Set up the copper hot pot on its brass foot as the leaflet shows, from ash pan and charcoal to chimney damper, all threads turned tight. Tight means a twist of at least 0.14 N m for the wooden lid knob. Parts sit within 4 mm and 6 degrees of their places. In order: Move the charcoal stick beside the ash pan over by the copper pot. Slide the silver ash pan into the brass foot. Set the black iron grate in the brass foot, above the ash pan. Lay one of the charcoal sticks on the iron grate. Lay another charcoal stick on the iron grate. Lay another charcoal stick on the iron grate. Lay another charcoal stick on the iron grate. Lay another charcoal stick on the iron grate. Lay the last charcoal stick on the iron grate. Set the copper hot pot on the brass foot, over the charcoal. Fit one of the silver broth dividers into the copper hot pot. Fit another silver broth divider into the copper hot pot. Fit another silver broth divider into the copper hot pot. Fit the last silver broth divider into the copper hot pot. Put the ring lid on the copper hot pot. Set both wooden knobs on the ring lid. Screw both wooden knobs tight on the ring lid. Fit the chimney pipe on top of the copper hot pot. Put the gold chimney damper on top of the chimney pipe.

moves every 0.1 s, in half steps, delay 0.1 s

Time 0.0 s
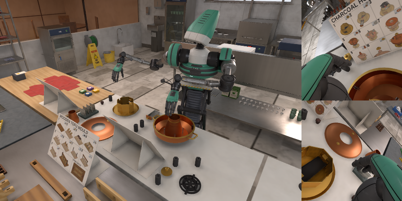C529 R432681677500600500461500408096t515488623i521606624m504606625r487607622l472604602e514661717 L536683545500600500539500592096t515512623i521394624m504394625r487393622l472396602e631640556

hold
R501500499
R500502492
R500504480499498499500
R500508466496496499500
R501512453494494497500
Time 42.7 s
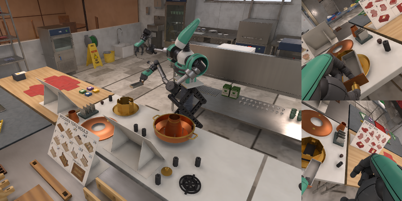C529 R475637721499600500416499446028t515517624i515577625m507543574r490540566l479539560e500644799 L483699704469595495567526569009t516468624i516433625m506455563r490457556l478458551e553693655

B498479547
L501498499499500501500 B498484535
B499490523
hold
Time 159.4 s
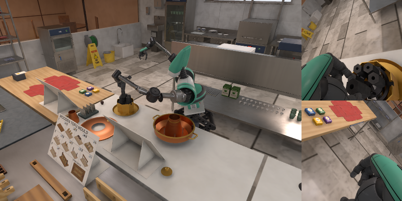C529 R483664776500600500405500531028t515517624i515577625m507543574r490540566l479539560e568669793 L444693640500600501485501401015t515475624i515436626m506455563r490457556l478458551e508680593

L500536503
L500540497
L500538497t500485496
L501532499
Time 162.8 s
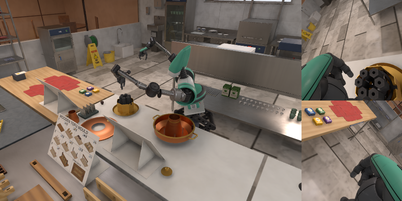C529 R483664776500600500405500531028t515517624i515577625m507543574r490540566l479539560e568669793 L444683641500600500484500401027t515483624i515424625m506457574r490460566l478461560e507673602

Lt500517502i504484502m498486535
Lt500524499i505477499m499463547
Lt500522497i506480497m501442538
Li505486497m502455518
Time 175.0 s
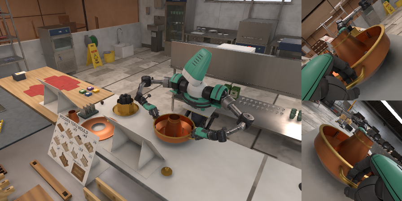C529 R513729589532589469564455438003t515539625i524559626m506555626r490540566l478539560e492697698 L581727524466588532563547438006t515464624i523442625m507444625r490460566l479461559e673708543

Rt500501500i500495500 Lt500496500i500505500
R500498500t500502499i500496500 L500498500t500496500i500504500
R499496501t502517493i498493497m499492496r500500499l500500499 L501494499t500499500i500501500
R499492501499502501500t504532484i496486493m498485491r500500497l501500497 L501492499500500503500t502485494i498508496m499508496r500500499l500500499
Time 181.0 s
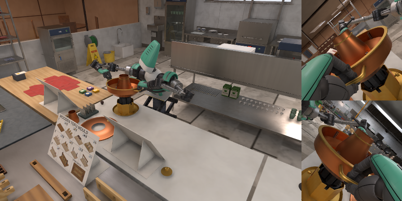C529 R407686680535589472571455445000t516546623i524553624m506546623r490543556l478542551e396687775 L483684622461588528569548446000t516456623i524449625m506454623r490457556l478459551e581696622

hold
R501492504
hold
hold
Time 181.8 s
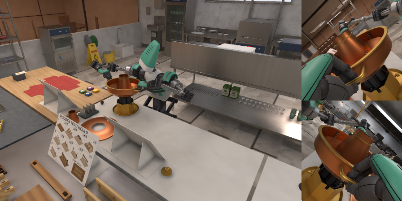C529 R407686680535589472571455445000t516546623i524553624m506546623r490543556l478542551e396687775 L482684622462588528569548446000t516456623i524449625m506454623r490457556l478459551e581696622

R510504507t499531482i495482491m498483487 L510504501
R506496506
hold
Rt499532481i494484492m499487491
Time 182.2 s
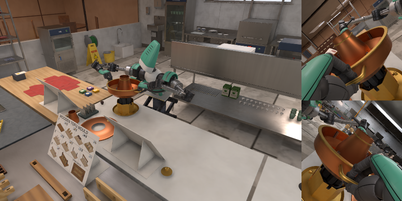C529 R408688680535589472570455444000t516546623i526552624m506545622r490543556l478542551e396688777 L483686622462588529569548445000t516457623i524449625m506454623r490457556l478459551e582697622

R500496503 L503496500500500500500
R496510499506498497500 L500512497506500497500
R493526493510498493500t499531482i497481490m499486490 L496530493510500493500
R493540493508500494500t506535478i498481491m499487492 L497544494508500494500
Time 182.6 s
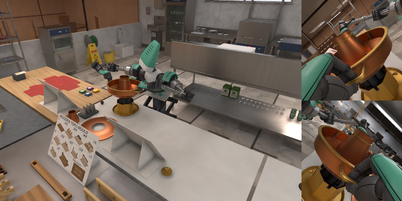C529 R408691680536590475570456444000t515547623i521553624m505545622r490543556l478542551e395689776 L483689622463588531570548447000t516457623i524449625m506454623r490457556l478459551e581698622

R496546499m499487491 L500548497
R501542504t505535478i497483492 L506542503
R503532506m499486490 L507532504
R503518506 L506518503
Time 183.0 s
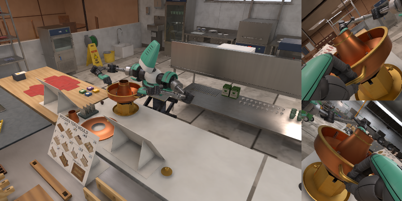C529 R407700679538589477569456442000t516547623i523553625m506545623r490543556l478542551e396691776 L482698621465587533570548448000t516457623i524449625m506454623r490457556l478459551e583701623

R501508504i497481491 L503508503
L501498501t501467481
hold
L504492501
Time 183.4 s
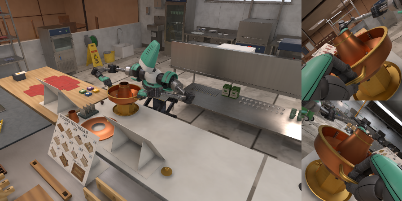C529 R407704679538590477569456442000t516547623i522553625m505545622r490543556l478542551e396692777 L482702621465587533570548448000t516457623i524449625m506454623r490457556l478459551e584702623

hold
Rt504534479
hold
L504492504
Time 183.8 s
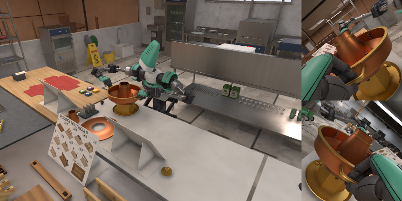C529 R407704679538590477569456442000t516547623i522553625m505545622r490543556l478542551e396692777 L482702621465587533570548448000t516457623i524449625m506454623r490457556l478459551e584702623

R503490506t504534478m499486490 L504490504
Ri497482491
hold
Ri497483492
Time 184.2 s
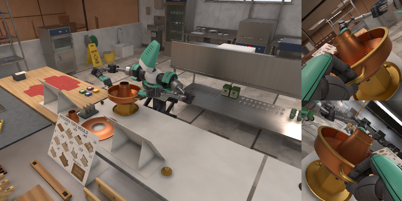C529 R407704679538590477569456442000t516547623i523553625m505545622r490543556l478542551e396692778 L482702621465587533570548448000t516457623i524449625m506454623r490457556l478459551e584702623

Rt502533479i494487494
R500494503501500499500i495485493m499488492 L504494501500500497500
R499498501503500497500t505533479i499479490 L503496500501500496500
R499500501503500497500i495484492 L503498500503500497500
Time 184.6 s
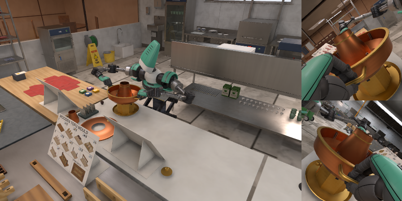C529 R407704679538589477569456442000t516548622i525553625m505544621r490543556l478542551e396692778 L482702621465588533571548448000t516456623i524449625m506454623r490457556l478459551e584702623

R499500504i493487494 L503498500
R501500504i495484493 L504498501
R503500506i494486494 L506498503
R501498504 L506498503
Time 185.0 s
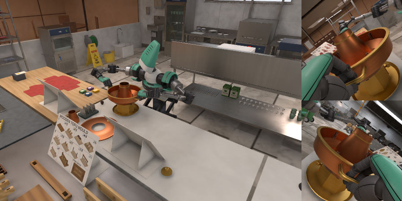C529 R407705679540589479568456441000t517549622i526553625m505544621r490543556l478542551e396692777 L482703621466588535572548449000t516456623i524449625m506454623r490457556l478459551e584702623

R497496503 L503496500
Ri493484493m499489493 L501496499
R501496504 L504496501
R503498506i495481491 L506498503
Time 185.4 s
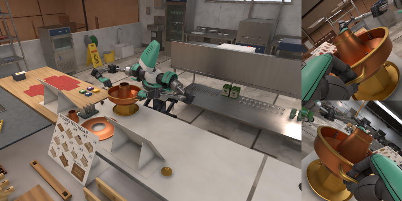C529 R407706679540589479568456442000t516549622i521556626m505544621r490543556l478542551e396693777 L482704621466588534572548449000t516456623i524449625m506454623r490457556l478459551e584702623

R501498504500500500500i501477489 L506498503e504494501
R500500503m499488493 L504500501e503494500
R500502503i496480490e501496501 L503502500t501468482e504498501
R500502503 L503502500
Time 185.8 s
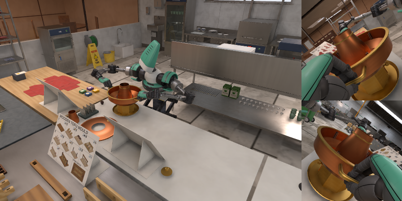C529 R407707679540589479568456442000t517549622i523555626m505543621r490543556l478542551e396693777 L482705621466588534572548449000t516456623i524449625m506454623r490457556l478459551e585702624

R500498503 L504500501
R501498504
hold
L504498501
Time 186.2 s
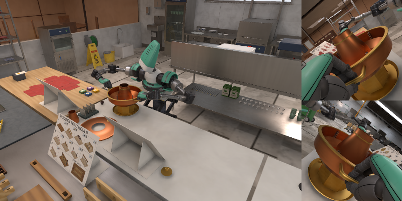C529 R407709679540589479568456442000t517549622i521555626m505543621r490543556l478542551e396693777 L482706621466588534572548449000t516456623i524449625m506454623r490457556l478459551e585702624

hold
Ri498478489
R501500504t502517492i499489496m500494497 L503502503t500483493i497510496m499507496
Rt500499500i499500500m500499500 L503500503t500501500i500501500m500501500
R501498504i500501500m500501500 Li500499500m500499500
Rt501498500i499501500m501502500 L503498503t499501500i500499500m500498500
Rt500498500i500501500m500502500 Lt499501499i500498499m500498499
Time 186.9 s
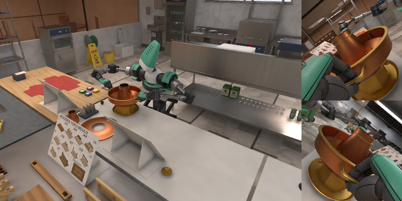C529 R407709679540589479568456442000t516548622i522558626m505544621r490543556l478542551e396693778 L482706621466588534571548449000t517458623i525448625m506453624r490457556l478459551e585702624

R501498504t500497500i499502499m500503500 Lt499502500i500498500m500497500
R501496504t499488501i500507499m500514502r500498504l500499503 L503498500t499509501i501491500m501488501r500502503l500501502
R499492504t498481502i501511499m501524503 L504494499t498514501i500487500m501484501r500503504l501502505
R496488504t498482503i502507500m501523504r500498507l501498506 L506488497i499489500m500485501r500502507l500501504
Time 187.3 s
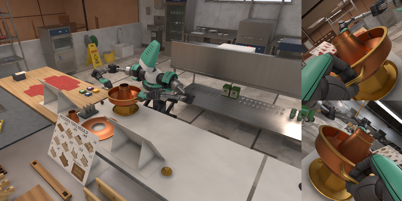C529 R407709680540589479568456442000t518547621i521560626m505548621r490543556l478542551e396693778 L483706621466588534571548449000t516460623i525445625m506449623r490457556l478459552e585702624

R494484503t499488502i502503500m501511502r500500504l500499504 L507482496m499491501
R494478503i501499500m500501501r500500503l500500503 L506478494r500501503l500500502
R494472503m500498501r500500502l500500502 L504474496t500501501r500500502
R497466503499498501500r500500502 L503468497r500500502
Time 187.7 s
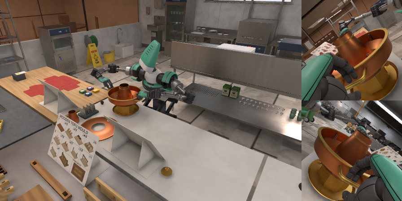C529 R406706680540589479568456441025t515528624i523567626m506568625r490541562l478540557e396692778 L484703620466588534571548449024t515472624i524434625m506434625r490460563l478460556e585701624

R499462501r500500502 L501460499r500500502l500500502
R500466500500500500500r500500502l500500501 L500464500r500500502
hold
R501494501r500499501 Ll501500501
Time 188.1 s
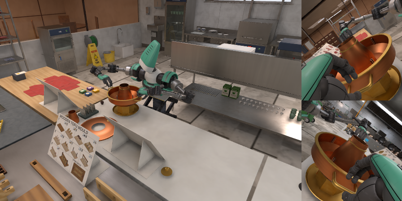C529 R406699680539589478569456442025t515527624i523567625m506567625r490541565l478540558e395691776 L484696620466588534571548449024t515473625i524434625m506434625r490460565l478460558e583700623

hold
Rl501499501
L501498501l500501501
hold
R499500499 L500498500
L499500499
hold
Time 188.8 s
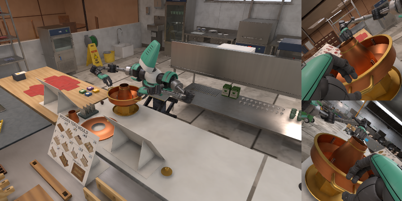C529 R406699680540589479568456442025t515527624i523567625m506567625r490540566l479539560e395691776 L484696620466588534571548449024t515473625i524434625m506434625r490460566l478461560e583700623

R500500500
hold
R500496500t500503500i501497500m500497500 L501494501
R496476496501506501500t500505499i500497499m500497499 L501474501499496501500
R491458492503512503500t501518495i499491498m500491497r500501498l500501498 L503450503499492499500
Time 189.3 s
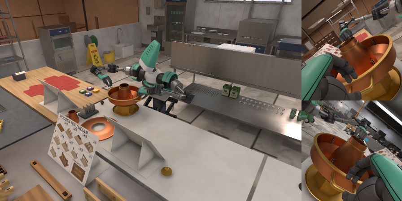C529 R405697680539589478568456441021t516529624i524565625m506565625r490540566l479539560e395690775 L484694620466588534572548449024t515473625i524434625m506434625r490460566l478461560e582700622

R486464483503522506500t500502500i500499500m500499500r499500500l500501500 L509432506496482496500e509470503
R480482475504532507500t501512496i499494499m500494498r500500499l500500499 L513428507493472493500e520464508
R474498472506538508500t499492502i501502501m500503501r500500501l500499501 L517434508493468493500
R473506471507538510500t499494502m500502501 L517444508494468492500
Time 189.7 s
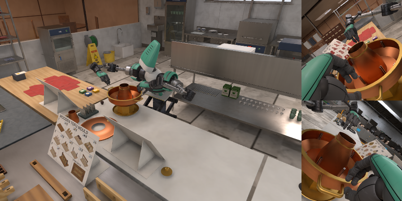C529 R401693675530592475556461427005t516540622i523560624m506560624r490540565l479539559e396688776 L486681621465590524581542460024t515473625i524434625m506434625r490460566l478461560e585693624

R471514469509538508500r500500501l500500501 L516450507496466490500
R473516468509538508500 L513452507494466489500
R474516469507538507500 L513454507494466489500
R474516469507538507500e500488500 L514456508496468490500
